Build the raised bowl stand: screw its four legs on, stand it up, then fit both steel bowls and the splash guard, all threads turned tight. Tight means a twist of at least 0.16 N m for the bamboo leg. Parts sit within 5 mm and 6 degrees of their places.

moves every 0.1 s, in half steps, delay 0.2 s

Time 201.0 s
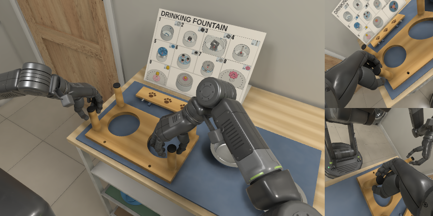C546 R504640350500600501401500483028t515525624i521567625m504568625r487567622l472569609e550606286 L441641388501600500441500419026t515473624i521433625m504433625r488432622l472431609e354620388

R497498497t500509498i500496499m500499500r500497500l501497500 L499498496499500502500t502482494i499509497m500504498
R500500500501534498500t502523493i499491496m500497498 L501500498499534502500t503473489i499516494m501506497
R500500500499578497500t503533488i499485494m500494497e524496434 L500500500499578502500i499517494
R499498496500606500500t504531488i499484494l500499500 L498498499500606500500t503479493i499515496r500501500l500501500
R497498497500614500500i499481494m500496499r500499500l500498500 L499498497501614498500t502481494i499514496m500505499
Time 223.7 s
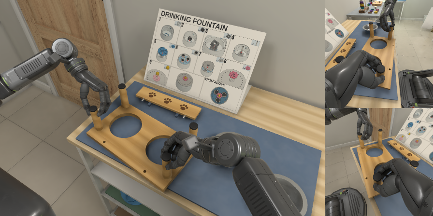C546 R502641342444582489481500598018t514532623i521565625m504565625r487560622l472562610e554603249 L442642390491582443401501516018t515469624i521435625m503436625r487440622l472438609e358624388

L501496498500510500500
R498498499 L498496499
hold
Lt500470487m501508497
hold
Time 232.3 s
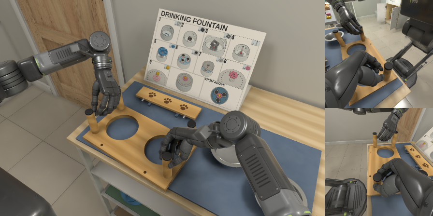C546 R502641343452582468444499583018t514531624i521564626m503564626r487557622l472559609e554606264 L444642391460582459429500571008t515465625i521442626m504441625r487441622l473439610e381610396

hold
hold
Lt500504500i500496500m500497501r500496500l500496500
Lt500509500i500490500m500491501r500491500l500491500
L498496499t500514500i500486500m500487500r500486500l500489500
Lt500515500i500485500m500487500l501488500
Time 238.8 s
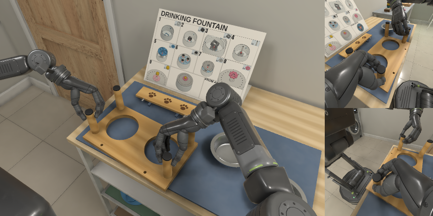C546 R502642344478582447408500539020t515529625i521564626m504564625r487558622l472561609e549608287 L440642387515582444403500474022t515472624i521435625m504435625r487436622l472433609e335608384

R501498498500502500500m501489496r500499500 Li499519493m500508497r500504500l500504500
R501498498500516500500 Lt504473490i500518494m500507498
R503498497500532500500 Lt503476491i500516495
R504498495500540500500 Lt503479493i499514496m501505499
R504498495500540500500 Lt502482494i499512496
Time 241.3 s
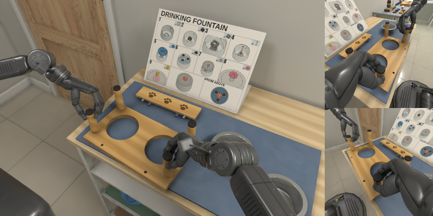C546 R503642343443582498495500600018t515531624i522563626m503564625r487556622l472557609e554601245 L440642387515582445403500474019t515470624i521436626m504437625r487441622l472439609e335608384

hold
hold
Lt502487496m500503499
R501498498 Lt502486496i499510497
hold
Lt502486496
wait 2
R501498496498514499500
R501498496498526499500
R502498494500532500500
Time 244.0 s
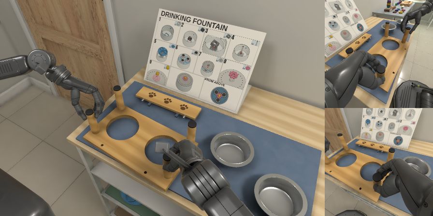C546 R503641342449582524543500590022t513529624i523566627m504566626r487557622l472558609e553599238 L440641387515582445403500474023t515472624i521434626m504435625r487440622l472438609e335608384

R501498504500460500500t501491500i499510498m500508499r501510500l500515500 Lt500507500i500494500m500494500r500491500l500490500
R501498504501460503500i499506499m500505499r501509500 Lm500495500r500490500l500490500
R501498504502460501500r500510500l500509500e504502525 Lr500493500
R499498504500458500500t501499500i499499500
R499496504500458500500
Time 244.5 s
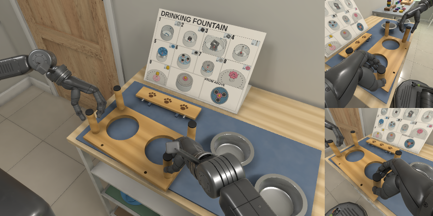C546 R503642343444582510519501598038t514522624i522575625m504574625r488567622l472573609e553599240 L440642387514582445403499474036t515479624i521427626m504428625r487430622l472427609e336608384

R499498504502458501500
R499498504502458501500
R497498503500458500500l501500500
R497498503500460500500
R499498504500460500500e502510551
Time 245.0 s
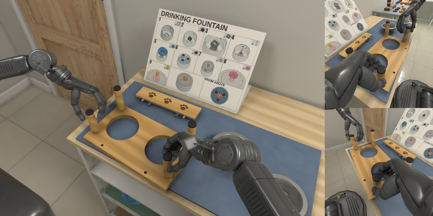C546 R503641343444582490482500598039t514521624i521574625m504574625r487574622l472576609e554602249 L440642387514582445403499474038t515480624i521427626m504427625r487426622l472425609e336608384

R499500504500460500500
R497500503500460500500
R497498503500460500500
R497498503500458500500
R497498503500460500500
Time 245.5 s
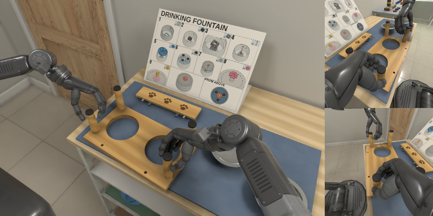C546 R503642344451582470448500585039t514521624i521574625m504574625r487574622l473576609e555605262 L440642387514582445403499474038t515480624i521427626m504427625r487426622l472425609e336608384

R495498503500460500500
R496498501500460500500
R496498501500458500500e487496559
R497498501500458500500
R497498501503462499500
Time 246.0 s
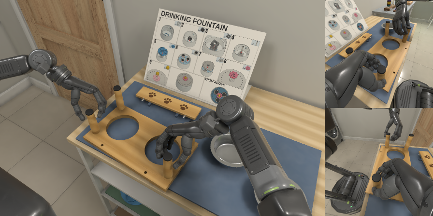C546 R503642344465582454421500561038t514521624i521574625m504574625r487574622l473576609e552608278 L440642387514582445403499474038t515480624i521427626m504427625r487426622l472425609e336608384

R498500499500476500500
R498498499500492500500
hold
hold
R499496496t501502500i500497500m500498500r500497500l500498500 L501496496499500497500t500497501i500504500m500502501r500504500l500502500
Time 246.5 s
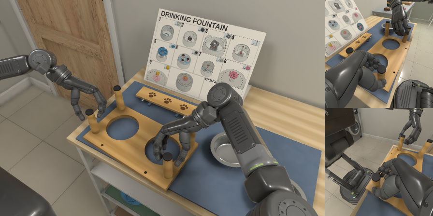C546 R503642344478582447408500538038t514521624i521574625m504574625r487574622l473576609e549607288 L440642387514582445403499474038t515480624i521427626m504427625r487426622l472425609e336608384

R498496493501498498500t501507500i500492500m500492500r500491500l500493500 L502494494t500492501i500506500m500508501r500506500l500508500
Rt500511500i500488500m500488500r500487500l500489500 Lt500490500i500506500m500510500r500506500l500510500
Rt500510500i500488500m500488500r500488500l500489500 L501498498t500494500i500506500m500506500r500506500l500505500
R501500498t500509501i500494500m500495500r500494500l500495500 Lt500496499i500503499m500501499r500507500l500505500
Rt501504499i500497499m501499499r500497500l500496500 Lt501487496i500506498m500502499
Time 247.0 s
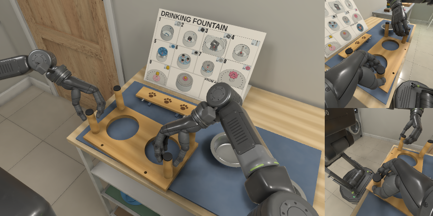C546 R502641344479582447407500538025t515527624i521566626m504567625r487566622l473569610e549607287 L440641386515582444403500474026t515473625i521432626m504434626r487432622l472432609e335608384

Rt502517494i499491496m501496497 Lt502477492i500510497m500505498
Rt503528487i499484493m501493496 Lt503473490i499513496m500506498
Rt503531486i499482493m500492496 Lt503474490i499514495m501507497
R501498498502504501500t503531487i499480493m500490497r500499500l500498500 Li499515495m501508497r500502500l500502500
R501498498502518501500r500498500 Lt503476491
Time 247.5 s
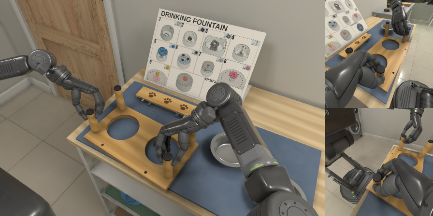C546 R502642344479582447407501538019t515530624i521564625m504564625r487559622l473561610e549607287 L440642387515582444403500474019t515469624i521435625m504435625r487438622l472436609e335608384

R503498497500532500500l500498500 L501496496t503477492i500513496
R504498495500538500500t504531487 Lt503479493m500507498
R504498495500540500500 Lt503480494i499511497
R503500497500542500500t507530487m501488495 Lt502482494m500506498
R503500497500544500500 Lt502483495i499510497
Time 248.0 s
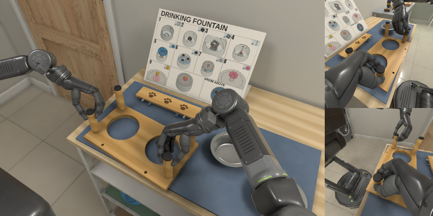C546 R503641343469582452416500554018t512531623i522563626m504564626r487557622l472559610e552607280 L440642387515582445403500474019t515469624i522436625m504436625r487440622l472438609e335608384

R503500497500542500500e511488442 Lt502485495i500509497m501505498
R503500497500540500500t510529488 Lt503486496i500509498
R503500499500526500500 Lt503487496i500508498
Rt512528488m500485494 Lt502486496
hold
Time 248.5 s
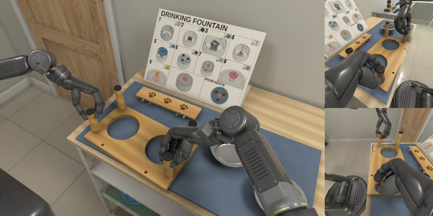C546 R503641343455582466440501580017t510532623i522563626m504566626r487557622l472559610e554605266 L440642387515582445403500474019t515470624i521435625m504436625r487440622l472438609e335608384

Rt513528488
R500500500500506500500
R501500498500518500500t514529488
R501500496500532500500
R502500494500540500500
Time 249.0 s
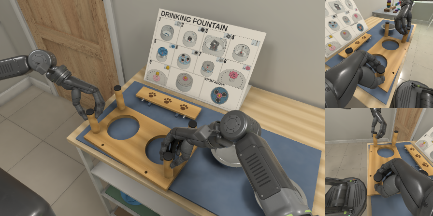C546 R503641343453582469445501584017t511532623i522563626m503565626r487557622l472559610e554605264 L440642387515582444403500474020t515470624i521435625m504436625r487440622l472438609e335608384

R500500494500542500500
R500500494500542500500t515529488i498479492
R499498496502540501500
R501498496499526502500t507529488i498482493
Rt497523490m502486494r500498499 L497498501t501487496
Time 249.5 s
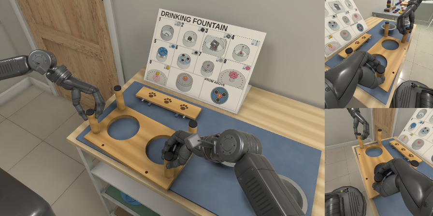C546 R503642343445582487476500597014t521533623i523560625m503564625r487557622l472559610e555602252 L440642386515582444403500474019t515470624i521435625m504436625r487440622l472438609e336608384

Rt495521491i497486494m502483493r501492497l500498500
R503500497498500499500t494521491
hold
Rt493522491i500486494m501483493r502492497
Rt496516494i500490496m500488496r502494498 Lt500491498i499508498m500504499
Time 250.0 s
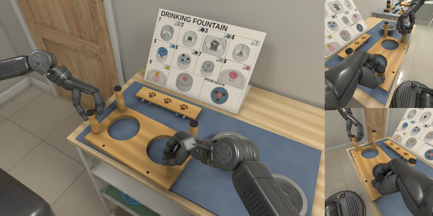C546 R502641343444582492484499599007t524538622i520556624m504564625r486557622l472557610e554601248 L440642386515582444403501474019t516469624i522434626m504436625r487440622l472438609e336608384

R503498497t498506498i500497499m500496499r501498499 Lt500497499i500503499m500501499
Rt501500500i499501500m500501500r500501500l500501500 L497496503t500501500i500499500m500499500r500499500l500499500
Rt500499500i499501500r500501500l500502500 L499498502502498501500t500501500i500499500m500499500r500498500l500498500
R505498497t500499499i499502499m500501499r500502500l500503500 L504500501t500502500i500499500m500498500r500497500l500497500
R513500498497500501500t500498499i500502499m500502499r500503500l500503500 Lt500502500i500498500m500497500r500497500l500497500
R519502500t498494500i500507500m500505499r500508500l500507500 Lt500506500i500495500m500494500r500493500l500493500
Rt494485502i501513501m500510500r501512499l500514500 Lt500508500i499495500m500494500r500488500l500490500
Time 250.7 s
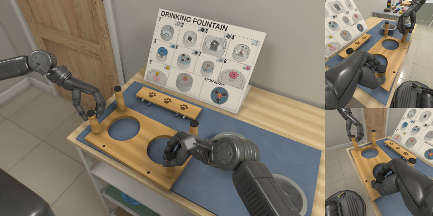C546 R503641343444582491485500599013t524536622i519560624m504567626r486560622l472559609e554601248 L441642386515582445404500474024t516472624i522432626m504434625r487438622l472436609e336608384

Rt491483502i501514500m500507500r501509499 Lt499506500r500490500l501490500
R501498498t492489501i501508500m500502500r501507500l500509500
Rt496497501i501501501
hold
Rt500502500i500498500m500499500
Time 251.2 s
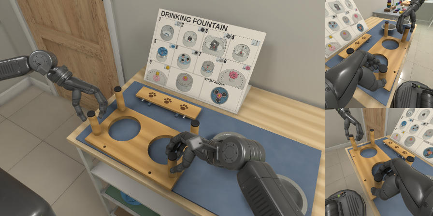C546 R505642343443582491485501599042t516518624i521575625m504575625r487573622l472574610e554601248 L441642386515582445404500474037t515479624i521427626m504427625r487426622l473424610e336608384

R500498500t500507500i500496500m500495500r500494500l500495500 L499498496499500502500t500494500i500507499m500505500r500506500l500504500
R504496501500498500500t500507500i500494500m500489500l500490500 L503496491t500488500i500513499m500511500r500512500l500510500
R504496501t500507500m500495500r500494500 L506496489t500488500i500513500m500511500r500513500l500511500
R502498501i500494500m500495500r500494500 Lt500498500i500502500m500502500r500505499l500506500
Rt500504500i500494500m500497500 L499500497t501493497i500502498m500497499
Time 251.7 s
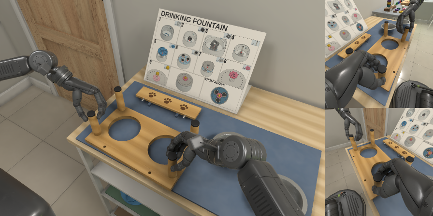C546 R506642343443582490484501599028t515525624i521569626m504567625r487568622l472568610e554601248 L442641385515582445404499474023t515472624i521435625m504435625r487434622l473431610e336608384

Rt500503499i500497499m500498499 Lt503480492i499508496m500500498
Rt501515495i500492497m500496498r500496500l500497499 Lt504469487i499515494m500505497
Rt502526490i499487495m500494497 Lt504472489
Rt502526490i499486495m500493497 Lt504473489i499519494m500508498r500502500l500502500
R500498500t503526490i499486495m500492497 Lt505473489l500503500
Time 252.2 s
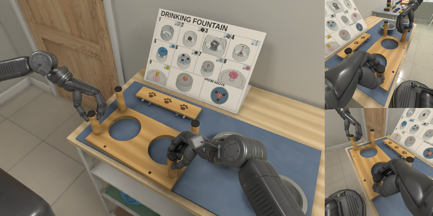C546 R506642343443582490484501599020t515530624i521564625m504564625r487562622l472564609e554601248 L441642385515582445404499474019t514468623i521434625m504435624r487437621l473434610e336608384

Rt503523492i500487496m501493498 L503498499500510500500
Rt502516495i500490497m501494498 L503498499500524500500
Rt502515495i500491497m501495498 L504498499500536500500
Rt501514496i499492498 L505498497500540500500
Rt501516495 L505498497500542500500t502471488m501506498
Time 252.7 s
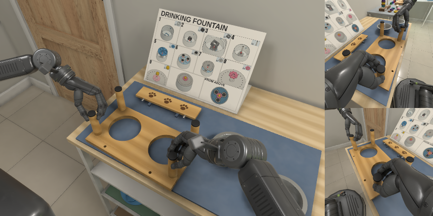C546 R506642343443582490484501599019t515530624i522564625m504564625r487560622l472563609e554601248 L442642385509582444401500484018t516469623i520435625m503436624r487439621l473437610e339609386

Rt502518494i499491497 L503496497500542500500
Rt502519494i499490497 L503496497500542500500
L503496497499542502500e559498520
Rm500494498 L503496499499534502500t499471488
Rt501513497i500492498m500496499
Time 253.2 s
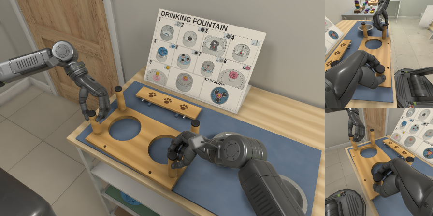C546 R506642344443582490484501599019t515530624i521564625m504564625r487560622l472563609e554602248 L442642385488582444402500520018t518469624i520436625m504436624r487439621l473437610e352612391

hold
Rt501512497i500493498 L499496497
Lt498472488m501508498
Rt501511497
Lt498475490i500514495
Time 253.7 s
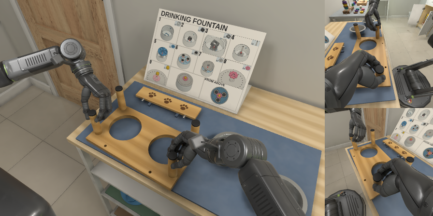C546 R506642344443582490484501599020t516530624i521565625m504565625r487560622l472563609e554601248 L442642385482582446405500531018t517468624i520437625m504435624r487439621l473437610e358612392

Rt501510497i499493498 L499496502t499482494i500509497m501508498
Lm501508497
R496498499
hold
hold
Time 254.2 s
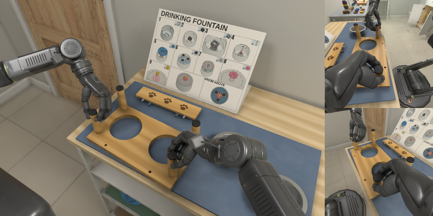C546 R506642344443582490484501599020t516530624i521565625m504565625r487560622l472563609e554601248 L442642385482582446405499531018t515468624i521438625m504434625r487439621l473437610e358612392

R499498497t500508497i500495498m500497499 Lt499486495i500507498m500506498
R499496497t500503500i500498500m500499500 L499494497t500495498i500502499m500502499
Rt500499500i500501500m500501500r500501500l500501500 Lt500501500i500499500m500499500r500499500l500499500
R499492497501498498500t500499500i500501500m500501500r500502500l500502500 L498494499t500501500i500498500r500498500l500498500
R498474499506488494500t500498500i500502500m500502500r500503500l500503500 L498494499t501502500i500498500m500498500r500497500l500497500
R497456501510476489500t500497500i500502500m500502500r500503500l500503500 L498490499502498501500i500497500m500498500r500497500l500497500
R499448504511470485500t500494500i500505500m500505500r500507500l500507500 L500472500508488501500t500507500i500494500m500495500r500493500l500493500
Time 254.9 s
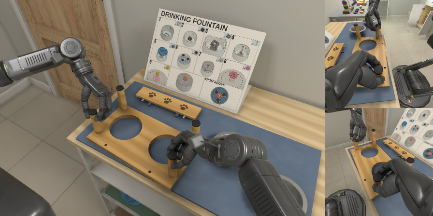C546 R506641343444582490483500598023t516529624i521567626m504567625r487562622l472564609e554601248 L442641385482582446405499531021t514470624i521436625m504432625r487437621l473436610e358612393

R501450509511468485500t500489500i500510500m500510500r500515500l500513500 L503454505514476503500t500512500i500489500m500490500r500489500l500485500
R505456516513468485500l500512500e505488542 L506446513518470502500t500511501i500490501m500492500r500489500l500488500
R508464522513468485500 L511450518520470504500m500496500r500492500l500492499
R511474525513470485500 L514458522520470504500i500497500
R513482523511470485500 L514468522520468504500l500499500
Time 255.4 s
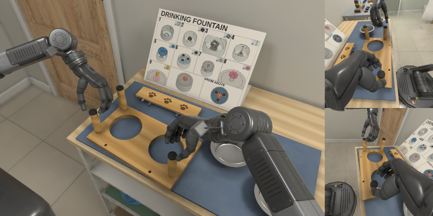C546 R507629346459590486456494590044t515518624i521577626m504577625r487577622l472578609e555599256 L444632387489587452401495515044t514482624i521425625m504422625r487425621l472421610e354607393

R513490525511468485500 L514474522520468503500
R516492528514468484500 L517476525520468503500
R518498534514470484500 L520476530520470504500e506470506
R521500539513470485500 L523478533520470504500
R522502541511468485500 L523482533520470504500
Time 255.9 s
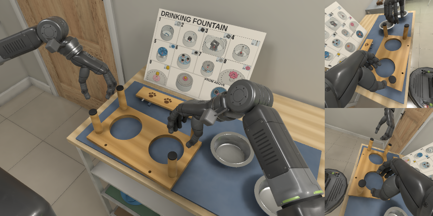C546 R512626353475596487432492573046t515516624i521577626m504577625r487578622l472579609e555599268 L448625394497594466401492485046t514484625i521423625m504422625r487422621l472420609e352600393

R524502542511468485500 L520490530520468504500
R525502540514470484500 L520496528520470504500
R523502539514470484500 L522498530520470503500
R523502539513470485500l501501500 L525506534520470503500
R521502539511472485500 L526514536520468504500
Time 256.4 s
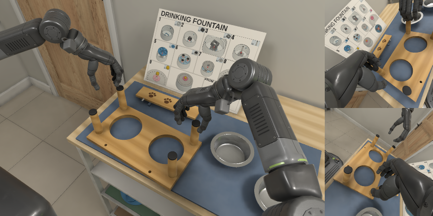C546 R519628365492599494414496551046t515516624i521577626m504577625r487578622l472579609e552599283 L454623404500598482410493458046t514484625i521423625m504422625r487422621l472420609e356595395

R513500523508482490500 L525524534520468504500
L522526528518472502500
R501498498 L514516515512482502500
hold
hold
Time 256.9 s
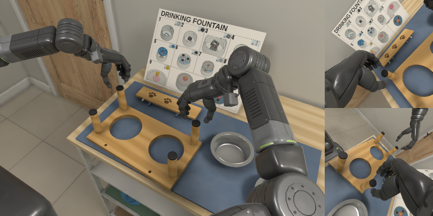C546 R523628371500600499407501536046t515516624i521577626m504577625r487578622l473580609e549598292 L461628413500600499425499434046t514484625i521423625m504422625r487422621l472420609e364594397

hold
hold
R499530497t500503500i500497500m500497500r500497499l500497500e501506496 L498530499t501497500i500502500m500503500r500502500l500502500
R501558496t500505500m500499500 L499560497501500498500t501495499m500501500r500503500l500503500
R501566496t501515498i499492499m500496499 L497568497t501485497i500507499m500504499e491528495
R501548496502500501500t500503500i500496500m500496500r500496500l500496500 L499550497t500497500i500504500m500504500r500504500l500503500e495520496
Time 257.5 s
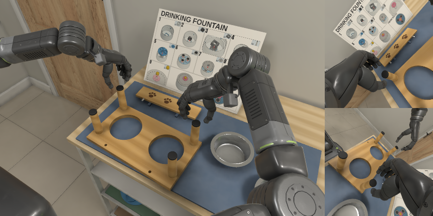C546 R523630371501600500407501536045t515517624i521577626m504577625r487577622l473579609e549598291 L461630413500600500425500433045t515483625i521423625m504423625r487422621l472420609e365595397

R501524496t500503500i500497500m500498500 L498524499t500499500i500501500m500501500l500504500e496508499
R501506498502496501500t500510498i500493499m500496500 L499506497502494501500t501491498i500505499m500504499
R498496499500476500500t501519495i500489497m500494499 L499496497502464501500t500501500i500499500m500500501
R498496499500454500500t499497501i500499500m500498500r500498500l500497500 L499496497500430500500t500494499i500503500m500502500r500504500l500504500
R496496501500442500500t499493502i500503501m500496501r500496500l500495500 L501498498500412500500t501486496i499507499m500504499
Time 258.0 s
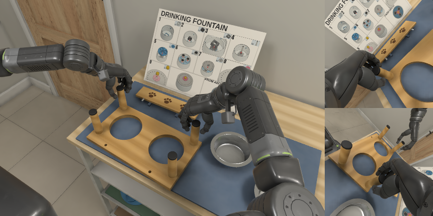C546 R524641371500600500406500535029t516527623i521569625m504572625r487572621l473574609e549603290 L461641413500600500427500432031t516474623i521429625m504427625r487428621l472426609e363600396

R497496501500444500500m500497501r500496500l500495500 L499496497500414500500t503473490i499515496m500509497r500504500l500504500
R498498499500462500500m500496500r500496500l500495500 L499496497502444501500t503474490i499513496
R499500497t501507498i500497499m500499499r500495500l500496500 L498498499502476501500t504476491i500516496m500506499r500503500l500503500
Rt502521494i500490497m500496498 Li499518495m500505499r500503500l500503500
R497498497500508500500t503531489i499484495m500493497r500496500l500497500 L498498499500506500500t504476491i499519495m501506499r500504500l500503500
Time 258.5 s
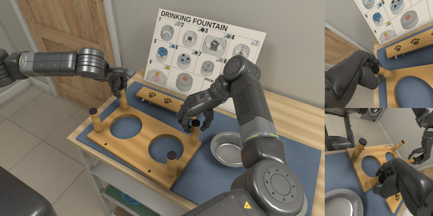C546 R524641371500600500400500495028t515524625i521568625m504566625r487567621l473568609e544602301 L461641413500600500479500402018t514466622i521431624m504434623r487432621l472431609e377602397

R498498499500546500500t503529488i499486496m500492497e522502459 L500498500500546500500t504475490i499521494m501507499r500504500l500503500e460490499
R498498499501588498500t503525491i499487497 L497498501498588499500
R496496499501608498500t503527489i500485495m501491497 L498500499498608499500
R496498499500606500500t501520493i500488497m501493498 L501500498500606500500e437486492
R498498499501600503500 L501500498500600500500t505477491i498519494
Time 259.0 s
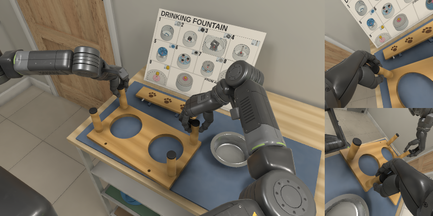C546 R524642371501600500403501525018t516532623i521565625m503565624r487562621l473564609e548603293 L461641413500600500453500412017t514466623i522432625m504435624r487438621l472435609e370600397

R500498500502594501500t502522492 L501500496499596497500t505479492i498518495m500505498
R500498500500590500500t502521492 L501500496499592497500t505480492i499517495
R498498499500592500500t502519493i499490497 L503500499500592500500t504481493i500516496l500501500
R498498499500592500500t502517494i499491497m500494498 L503500497500592500500t504482494m500503499
R498498499500592500500t502516495 L501500496500594500500t503483494i499515496
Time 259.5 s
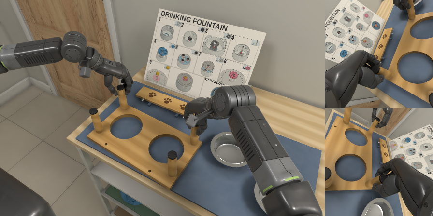C546 R524641371501600500456501590018t515532623i522564625m504565625r487562621l473564609e554601275 L461641414501600500402501480017t515466623i521432625m504436624r487438621l472435609e360599396

R500498500500598500500 L501500496500598500500t503483494i499514496
R500498500500604500500t502515495i499492498 L501500496499604502500t503484494i499513496m501502499e595498506
R500498500500610500500t502518494i499489497m501492497r500499500l500499500 L500500494499610502500
R501498498500602500500t501512496i499493498m500495498r500498500l500498500 L500498494499602502500t502490497i500509498m500501500e611476497
R499496497498564499500t500503500i500498500m500499500r500499500l500499500 L498498493499564502500t500497500i500502500
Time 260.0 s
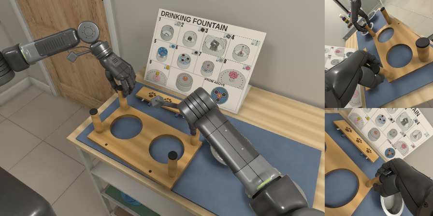C546 R523641371500600500539500592018t515532623i521564625m504565625r487562621l473564609e553602279 L461641414501600500420501561018t515467623i521432626m504436624r487438621l472436609e376601397

R499496497498510499500t500499500i500501500m500501500r500502500l500502500 L496496494501510503500t499500500i500499500m499499500r500499500l500499500
R499496497498448499500t500499500i500502500m500502500r500503500l500503500 L495498496501448503500t499501500i500498500m500498500r500498500l500498500
R499498496498406499500t500499500i500502500m500502500r500504500l500504500e526488429 L494498498501406503500t500501500i500498500m500497500r500497500l500497500e401508505
R499498496500394500500t500498500i500502500m500503500r500504500l500504500 L494498498500394500500t501501500i500497500m500497500r500497500l500497500
R501496498502396501500t500494500i500504500m500504500r500508500l500507500e517480442 L496496499500396500500t501506500i500496500m500495500r500493500l500493500
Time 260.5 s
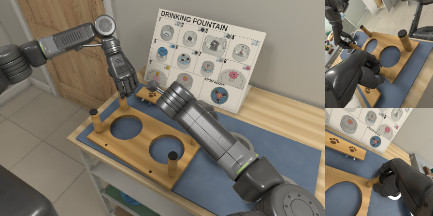C546 R523641371500600500566501575022t515529624i521566625m504567625r487562621l472564609e550603287 L462641414500600500443500582022t514470624i521431626m503435624r487437621l472435609e385599398

R502498501502402501500i500505500l500506500 L498498499500402500500t500507500i500498499l500492500
R502496501502408501500i500503500l500505500 L498498499501408498500i500501500m500497501r500495500l500494500
R500498500501412503500t500498500 L499498497501412498500e458478494
R500496500501414503500 L499498497501414498500t500502500i500501500l501500500
R500498500502412501500 L499498496498414499500m501500500e497516497
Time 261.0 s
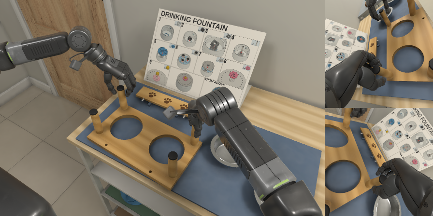C546 R523641371501600499482501598033t515524624i521571625m504571625r487571621l472573609e554599274 L461641414500600500400500507032t515476624i521428625m503429625r487429621l472426610e363598397

R500498500500406500500 L499498497498408499500e518550497
R498498499500396500500 L498498499500396500500e544550502
R498498499502386501500t500504500i500496500m500495500r500496500l500494500 L498498499502386501500t500496501i500505500m500505500r500504500l500504500
R498496499502382501500 L499496497502382501500
R498496499500408500500i500496500m500495500r500496500l500495500 L499498497500406500500t500496500i500505500m500505500r500504500l500504500
